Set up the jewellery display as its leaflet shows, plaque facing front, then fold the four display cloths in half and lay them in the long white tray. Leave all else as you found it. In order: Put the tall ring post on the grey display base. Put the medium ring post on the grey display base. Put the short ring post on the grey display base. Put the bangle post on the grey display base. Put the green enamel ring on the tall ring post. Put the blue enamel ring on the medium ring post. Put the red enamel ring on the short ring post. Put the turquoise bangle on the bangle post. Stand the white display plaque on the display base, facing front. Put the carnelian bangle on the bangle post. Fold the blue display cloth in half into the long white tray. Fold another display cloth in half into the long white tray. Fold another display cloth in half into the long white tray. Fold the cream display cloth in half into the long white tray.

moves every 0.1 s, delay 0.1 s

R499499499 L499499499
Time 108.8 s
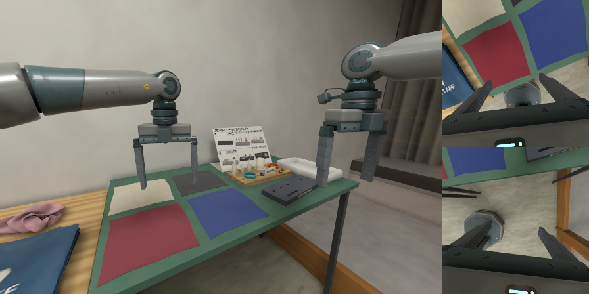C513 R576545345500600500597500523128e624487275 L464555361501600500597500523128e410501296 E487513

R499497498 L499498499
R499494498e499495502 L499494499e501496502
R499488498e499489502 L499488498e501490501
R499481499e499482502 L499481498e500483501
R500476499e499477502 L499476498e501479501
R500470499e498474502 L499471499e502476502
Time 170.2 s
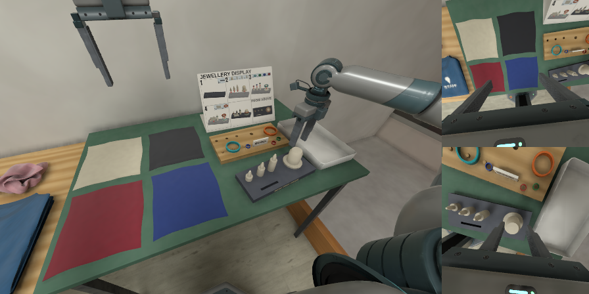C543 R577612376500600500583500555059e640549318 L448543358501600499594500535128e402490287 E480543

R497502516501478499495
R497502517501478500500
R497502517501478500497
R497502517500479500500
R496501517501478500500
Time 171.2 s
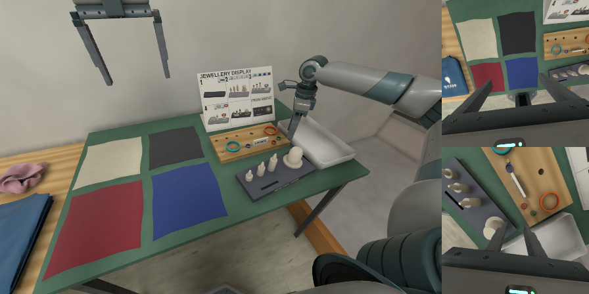C543 R575614393500600500528500596043e631548329 L448542358501600500594500535128e402489287 E480543

R497501517500478499500
R497502517500478500500
R496502517501478500495
R497503516501478500500
R497503516501478500497
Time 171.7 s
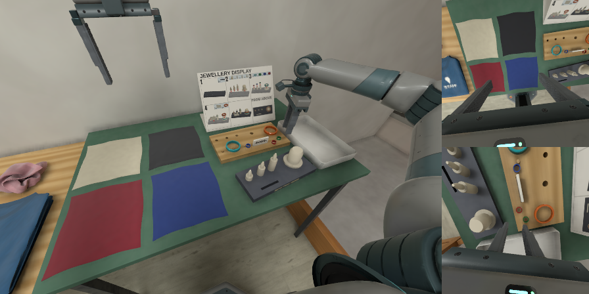C543 R574615400500600499499501600038e627548333 L448542358501600500594500535128e403489287 E480543

R497504514501479500500
R497505513501480500500
R497510511501485500500
R499516509500490500500
R499524506e492506506
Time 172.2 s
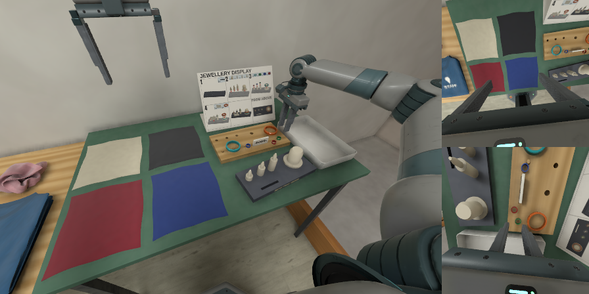C543 R573618407500600500468500595035e622549336 L448542358501600500594500535128e403489286 E480543

R499528503
R499526500
R499520499
R500511498
R500504498
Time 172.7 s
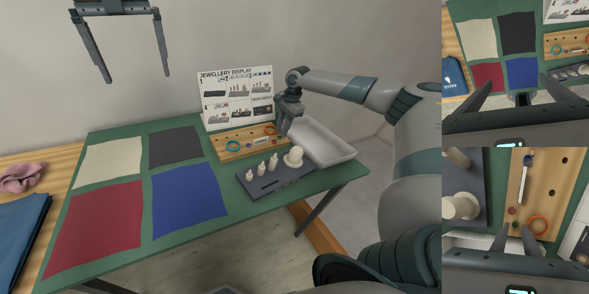C543 R573628408500600500465500594035e620552338 L448542358501600500594500535128e403489286 E480543

R500500498
hold
hold
R499501499
R500504499
R500508499
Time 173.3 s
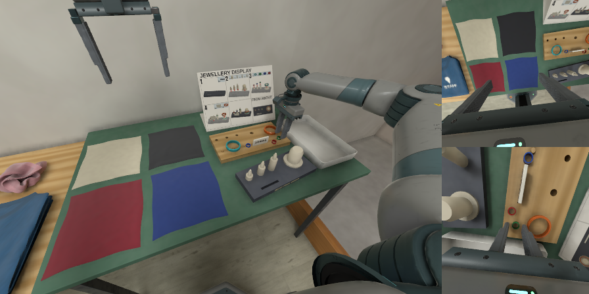C543 R573630408500600500465500594035e620553338 L448542358501600500594500535128e403489286 E480543

R500510499
R499509499
R499507499
R499504499
hold
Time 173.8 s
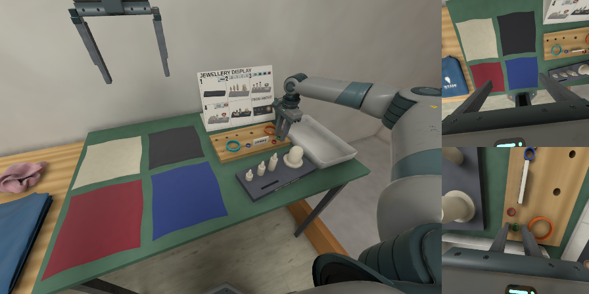C543 R573634408500600500465500594035e620554338 L448542358501600500594500535128e403489286 E480543

hold
hold
R500498498501500500497
hold
R500498499501500500497
R499499499
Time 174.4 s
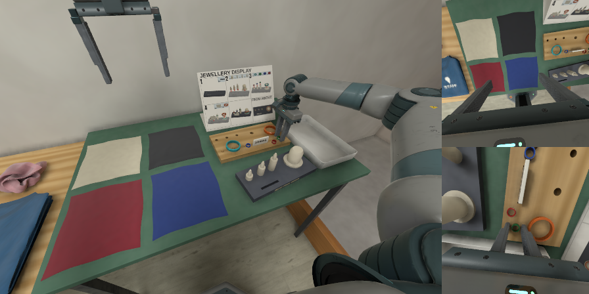C543 R573635408500600500465500594029e621554338 L448542358501600500594500535128e403489286 E480543

R499499499500500500497
hold
R499498499500500500497
hold
R500498499500500500497
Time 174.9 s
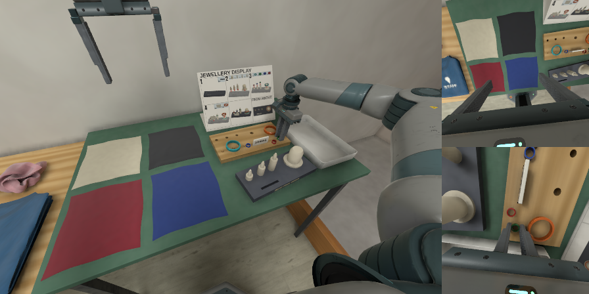C543 R573635408500600500465499594023e620554338 L448542358501600500594500535128e403489286 E480543

hold
hold
R499499498
hold
hold
hold
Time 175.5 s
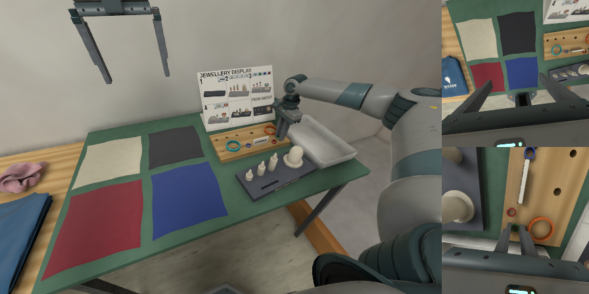C543 R573635408500600500465500594022e620554338 L448542358501600500594500535128e403489286 E480543

R500493499
R500486499
R499476498
R499468497
R498459495
R496451491e500481500
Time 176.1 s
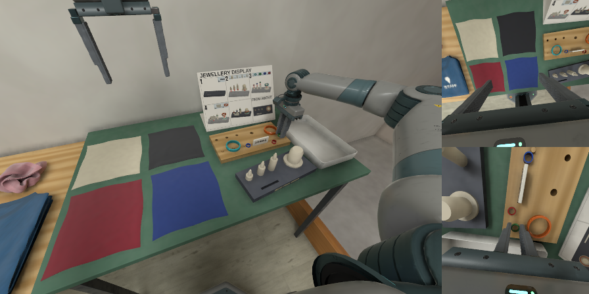C543 R573629408500600500465500594022e621552337 L448542358501600499594500535128e403489286 E480543

R491449481
R487452470
R482466457
R479479449
R476489443
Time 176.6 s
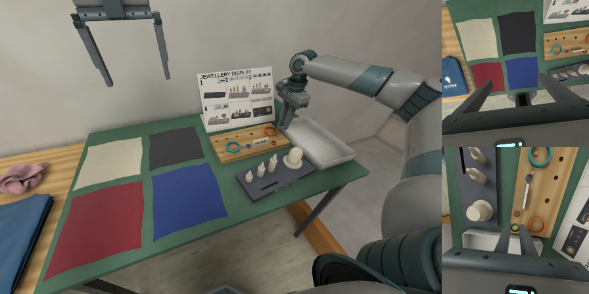C543 R569611400500600501465499594022e625547334 L448544358501600499594500535128e402489287 E480543

R476493441
R475495440
R475495441499500500500e505496494
R476495444
R478496450
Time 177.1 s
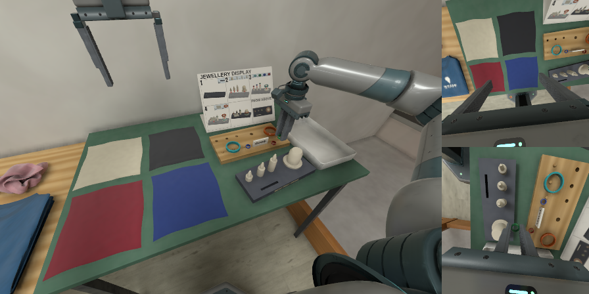C543 R559607376500600501465499594022e630547329 L448543358501600499594500535128e402489287 E480543

R484502462
R489509474
R494514486
R497515493
R499510498
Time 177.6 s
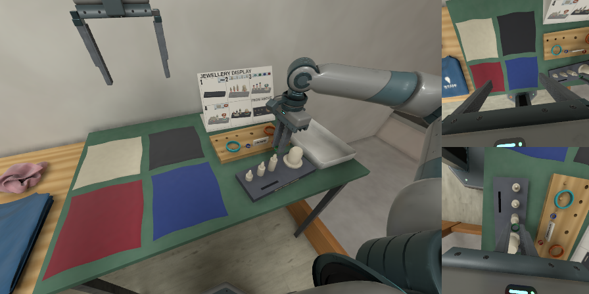C543 R553609361500600501465499594022e631546328 L448543358501600500594500535128e403489287 E480543

hold
hold
hold
R499502498
R499505499
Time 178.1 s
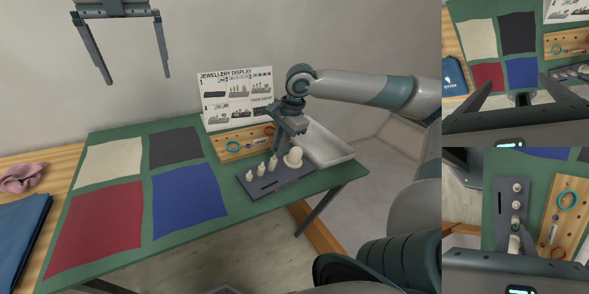C543 R553611361500600500465500594022e631547328 L448543358501600500594500535128e402489287 E480543

R499508499
R499509499
R499510499
R499511499
R499511499
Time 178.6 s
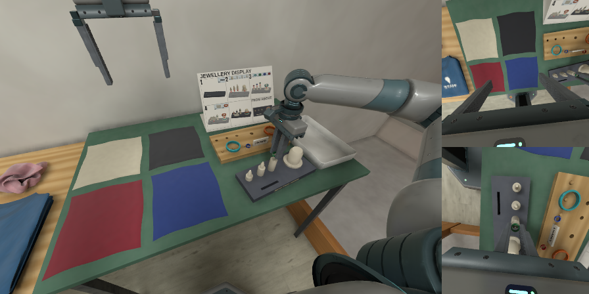C543 R552616361500600500465500594022e631548329 L448543358501600500594500535128e402489287 E480543

R499510498
R500509499
R500508499
hold
hold
